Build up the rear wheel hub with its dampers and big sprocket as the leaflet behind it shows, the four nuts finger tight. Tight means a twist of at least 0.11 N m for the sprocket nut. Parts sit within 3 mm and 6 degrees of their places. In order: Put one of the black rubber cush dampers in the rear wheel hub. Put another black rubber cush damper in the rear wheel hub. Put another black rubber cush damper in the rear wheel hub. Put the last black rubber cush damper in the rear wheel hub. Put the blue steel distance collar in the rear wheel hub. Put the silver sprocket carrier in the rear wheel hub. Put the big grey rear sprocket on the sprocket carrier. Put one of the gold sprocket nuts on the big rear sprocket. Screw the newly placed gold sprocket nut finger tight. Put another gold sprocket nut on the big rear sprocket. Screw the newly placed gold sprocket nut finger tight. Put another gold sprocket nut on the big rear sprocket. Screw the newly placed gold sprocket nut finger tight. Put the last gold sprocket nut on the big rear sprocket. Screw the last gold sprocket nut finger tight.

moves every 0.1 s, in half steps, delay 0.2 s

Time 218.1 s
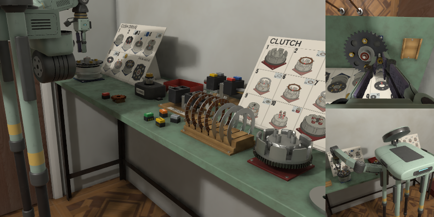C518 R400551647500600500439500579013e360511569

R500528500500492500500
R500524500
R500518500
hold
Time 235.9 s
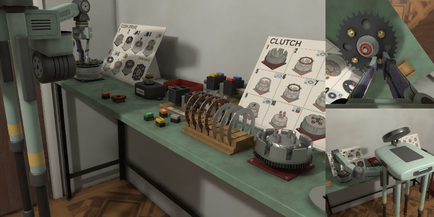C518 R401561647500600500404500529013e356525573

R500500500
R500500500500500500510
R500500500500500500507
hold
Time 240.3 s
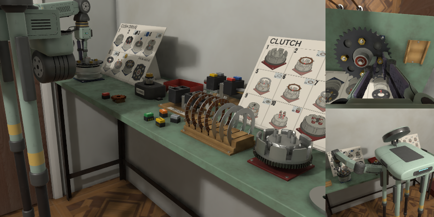C518 R401561647500600500451500587013e357514569

R500500500500622500500
R500500500500622500500
R500500502500620500500
R500500502498624500500
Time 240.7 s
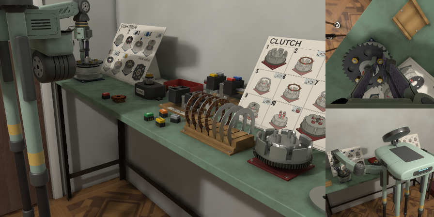C518 R400561647500600500526500596013e357517570

R502500500498624500500
R502500500500622500500
R502500500500622498500
R502500500500622498500e500498500
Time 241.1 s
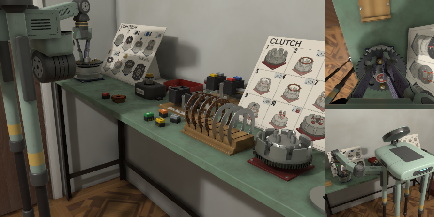C518 R400561647500600500592500540013e357520571

R502500500498622500500
R502500500500624500500
R502500500500624500500
R502502500498620500500e502492498
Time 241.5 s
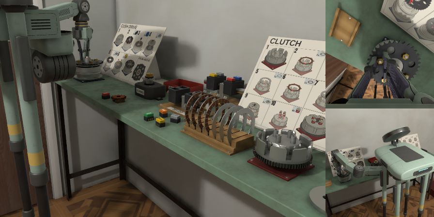C518 R400561648500600500583500444013e356522572

R502502500498622500500
R502500498500622500500
R502500498500624500500
R502500498498624500500e500492494
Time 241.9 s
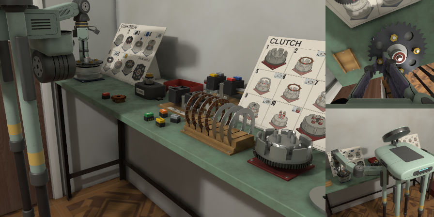C518 R400562648500600500520500402013e357521572

R502500498498622500500
R500500498500620500500
R500500498500624500500
R500500500500622500500
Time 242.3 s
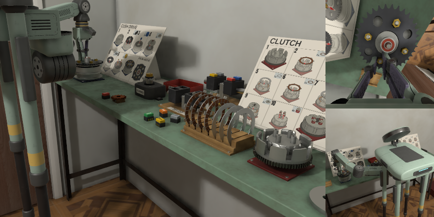C518 R401562648500600500427500431013e357522572

R500500500500620500500
R500500500500614500500
R500500500500574500500
hold
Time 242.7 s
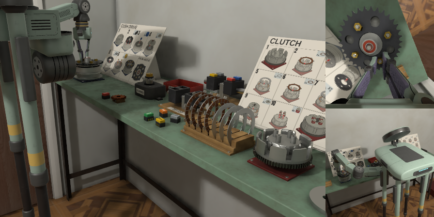C518 R401562647500600500401500513013e356525573

R500500500500504500500
hold
R500500500500500500510
R500500500500500500507
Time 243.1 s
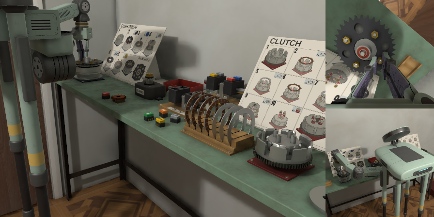C518 R401562647500600500406500535013e356526573

hold
hold
R500502500500492500500
R500502500500456500500
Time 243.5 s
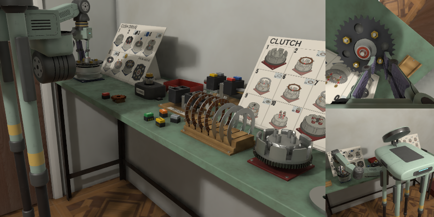C518 R401562647500600500406500535020e356525573

R500502500500416500500
R500502502500396500500e500482494
R500502502500392500500
R498502502500390500500
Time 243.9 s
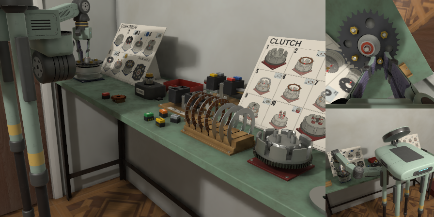C518 R401562647500600500400500494020e356525572

R496502504500388500500
R492502504500388500500
R494502500500392500500
R500502498500390500500
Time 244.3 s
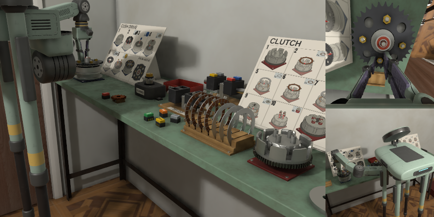C518 R400562648500600500443500418020e357520571

R506502498500398500500
R506502498500424500500
R504502498500454500480
R500502500500480500500
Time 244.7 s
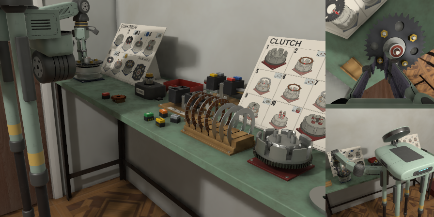C518 R400562648500600500510500400020e357518570

hold
hold
hold
hold
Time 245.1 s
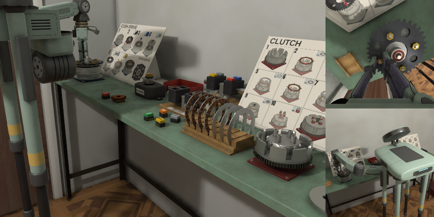C518 R400562648500600500519500402014e357517570

R500500500500508500500
R500500500500546500500
R500500500500588500500
R500500500500612500500
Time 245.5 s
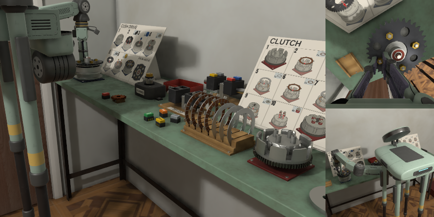C518 R400562648500600500513500401013e357517570

R500500500500616500500
R500500500500616500500
R500500500500614500500
R500500500500614500500
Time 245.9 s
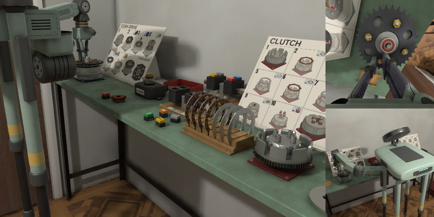C518 R401562648500600500437500422013e357520571

R500500500500616500500
R500500500500616500500
R500500500500608500500
R500500500500568500500
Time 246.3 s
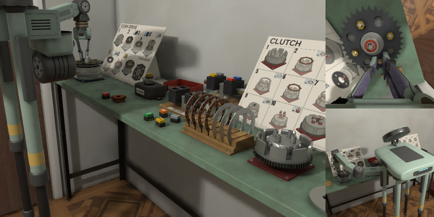C518 R401562647500600500400500494013e356524572

R500500500500528500500
hold
hold
R500500500500500500510
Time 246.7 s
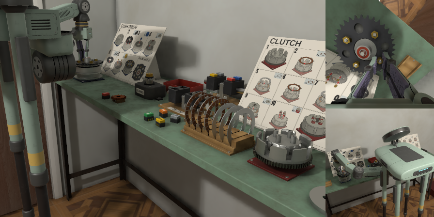C518 R401562647500600500406500534013e356525573

R500500500500500500507
hold
hold
R500502500500492500500
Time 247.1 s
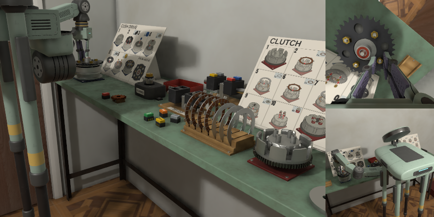C518 R400562647500600500406500534020e356525573

R500502500500454500500
R500502500500410500500
R500502502500388500500
R500502502500384500500
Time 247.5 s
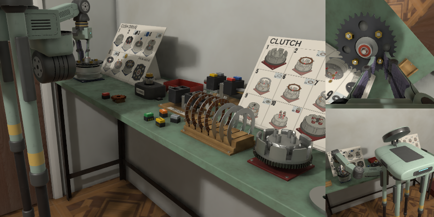C518 R401562647500600500401500513020e356525572

R498502502500384500500
R494502504500382500500
R492502504500382500500
R494502500500382500500
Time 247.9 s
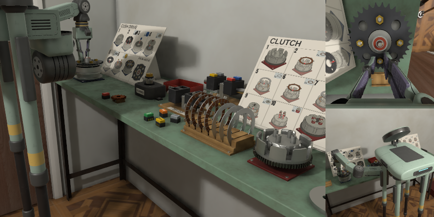C518 R400562648500600500432500427020e357521572

R498502498500384500500
R500502496500384500500
R504502498500386500500
R506502500500382500500
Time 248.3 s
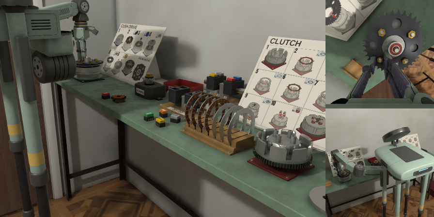C518 R400562648500600500500500400020e357519571

R508502504500384500500
R506502506500384500500
R502502506500384500500e512474498
R498502506500382500500e508480496
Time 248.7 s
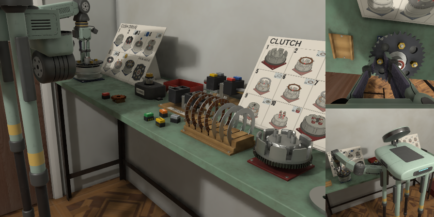C518 R401562648500600500581500442020e358515570

R496502504500382500500e500500500
R494502502500390500500
R496502500500420500500
R498502500500454500480
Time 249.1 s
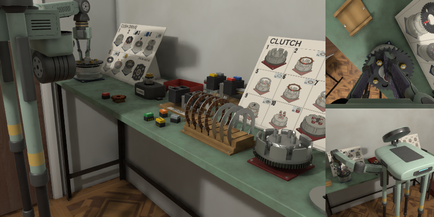C518 R400562649501600500598500522020e359512569

R500502500500480500500
hold
hold
hold
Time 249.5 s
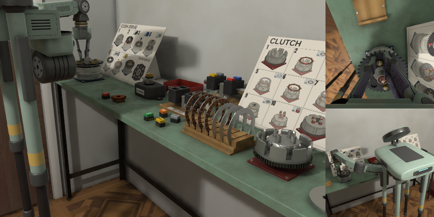C518 R400562649500600500590500543015e359511569

hold
hold
hold
R500502500500508500500
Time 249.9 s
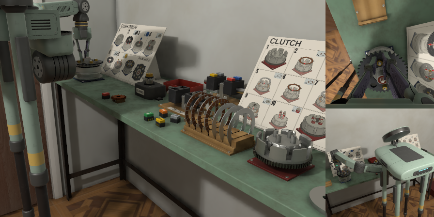C518 R400562649501600500590500543014e359511569

R502500500500538500500
R504500500500570500500
R504500500500578500500
R504502500500574500500
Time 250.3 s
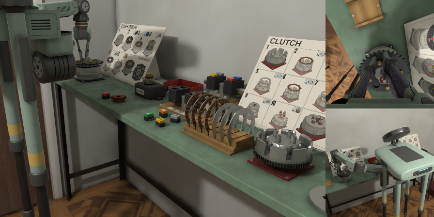C518 R400562649500600500597500526014e359512569

R504502500500570500500
R504502500500568500500
R504502500500570500500
R504502498500566500500
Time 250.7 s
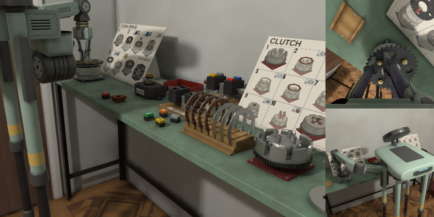C518 R401562649500600500596500473016e359514570

R502502498500540500500
R502500500500514500500
hold
hold
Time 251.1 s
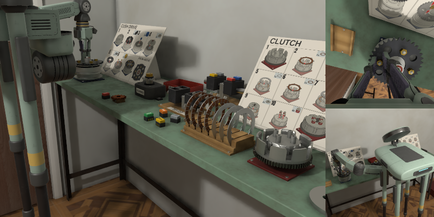C518 R401562649500600500580500440014e358516571

R502500500500522498500
R504500500500546498500
R504500500500558500500
R504500498500556500500
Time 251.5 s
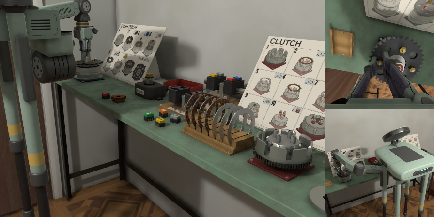C518 R401562648500600500572500431014e358517571

R502500498500536500500
hold
R500502500500504500500
hold
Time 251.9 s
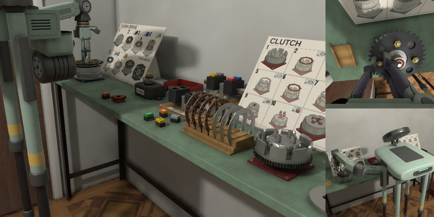C518 R402562648500600500548500412015e358518571

R500502500500502500510
R500500500500502500507
hold
R500502500
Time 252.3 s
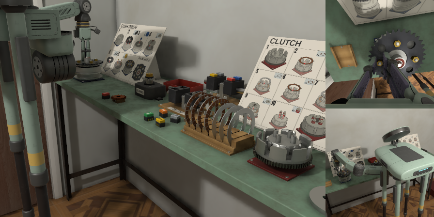C518 R402562648500600500548500412018e358518571

hold
hold
R500482500
R498460498
R494438486
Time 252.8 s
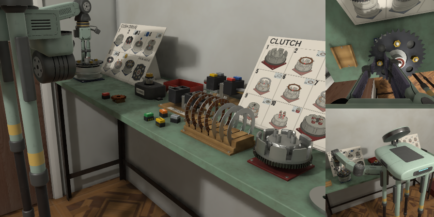C518 R402561648500600500547500412022e358518571

R489426472500500500540
R481428455500500500540e483472472
R474436441500500500540e469484463
R472446435498500500540e463494461
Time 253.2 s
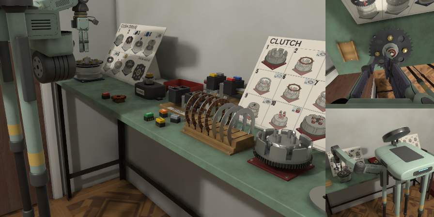C518 R399546643500600500547500412029e357511567

R472452437498500500540e465498463
R477464449498500500535e473506473
R485476466e483506482
R492490484e494502494
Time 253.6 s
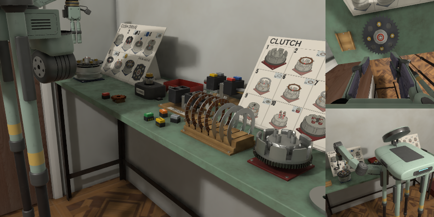C518 R394536631500600500547500412059e351510561

hold
R500500500
hold
hold
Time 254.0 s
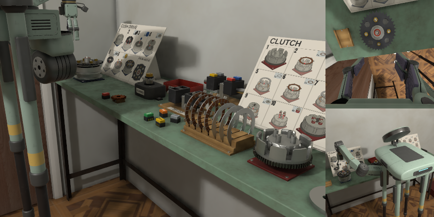C518 R393534628500600500547500412081e349511559

hold
hold
hold
hold
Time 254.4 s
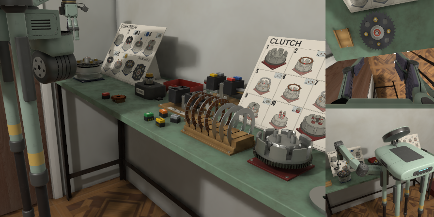C518 R393534628500600499547499412081e349511559

hold
hold
hold
hold
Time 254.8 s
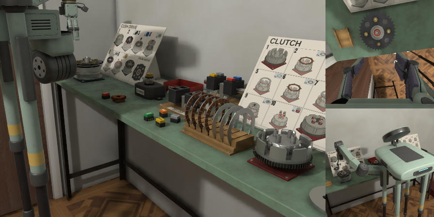C518 R393534628500600499547499412081e349511559

done
